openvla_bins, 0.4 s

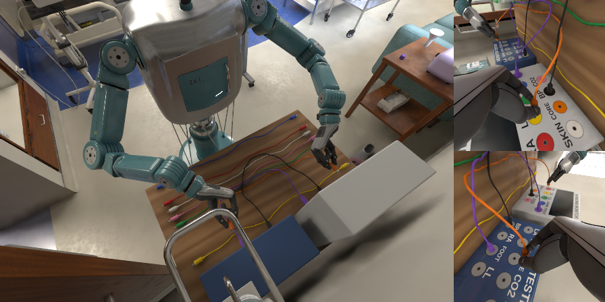R 8 207 608, 31 95 10, 93 -32 16, 2, tips 15 35 124, 16 60 125, 7 45 63. L 362 46 729, 50 85 15, 81 -52 26, 2, tips 15 -34 124, 16 -59 125, 7 -45 63. Base. Camera 1582, -3 -50 -86

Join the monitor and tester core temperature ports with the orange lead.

144 149 141 128 114 104 0 128 127 128 128 128 128 128 128 128 135 159 161 128 133 138 1 127 132 129 127 126 129 128 128 128 128 128 128
